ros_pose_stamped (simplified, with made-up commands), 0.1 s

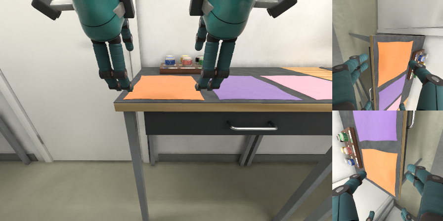R 478 -76 899, 63 2 -77, -77 -2 -63, 90, tips 0 -57 146, 12 50 147, -12 50 147. L 483 86 898, 64 -1 -77, 77 -1 64, 92, tips 0 57 146, 12 -51 147, -12 -53 147. Base. Head 0 29. Camera 188 0 946, 88 0 -48, 0 -100 0
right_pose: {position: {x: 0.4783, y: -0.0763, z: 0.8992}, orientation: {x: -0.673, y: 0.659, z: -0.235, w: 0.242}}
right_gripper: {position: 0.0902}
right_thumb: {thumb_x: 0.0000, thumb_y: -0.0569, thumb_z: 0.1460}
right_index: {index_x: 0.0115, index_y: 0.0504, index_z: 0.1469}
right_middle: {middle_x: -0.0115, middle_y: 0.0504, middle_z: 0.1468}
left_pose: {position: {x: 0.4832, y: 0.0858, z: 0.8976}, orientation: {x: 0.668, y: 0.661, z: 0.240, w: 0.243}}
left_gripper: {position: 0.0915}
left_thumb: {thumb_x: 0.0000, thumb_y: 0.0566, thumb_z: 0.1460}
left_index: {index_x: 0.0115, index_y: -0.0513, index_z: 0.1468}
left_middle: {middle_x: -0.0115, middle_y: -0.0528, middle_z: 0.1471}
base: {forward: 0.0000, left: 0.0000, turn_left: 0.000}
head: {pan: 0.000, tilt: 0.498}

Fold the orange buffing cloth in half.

right_pose: {position: {x: 0.4825, y: -0.0772, z: 0.8885}, orientation: {x: -0.673, y: 0.659, z: -0.235, w: 0.242}}
right_gripper: {position: 0.0739}
right_thumb: {thumb_x: 0.0000, thumb_y: -0.0493, thumb_z: 0.1460}
right_index: {index_x: 0.0115, index_y: 0.0394, index_z: 0.1469}
right_middle: {middle_x: -0.0115, middle_y: 0.0394, middle_z: 0.1468}
left_pose: {position: {x: 0.4862, y: 0.0869, z: 0.8860}, orientation: {x: 0.668, y: 0.661, z: 0.240, w: 0.243}}
left_gripper: {position: 0.0762}
left_thumb: {thumb_x: 0.0000, thumb_y: 0.0501, thumb_z: 0.1460}
left_index: {index_x: 0.0115, index_y: -0.0402, index_z: 0.1469}
left_middle: {middle_x: -0.0115, middle_y: -0.0418, middle_z: 0.1471}
base: {forward: 0.0002, left: -0.0001, turn_left: 0.000}
head: {pan: -0.002, tilt: 0.498}
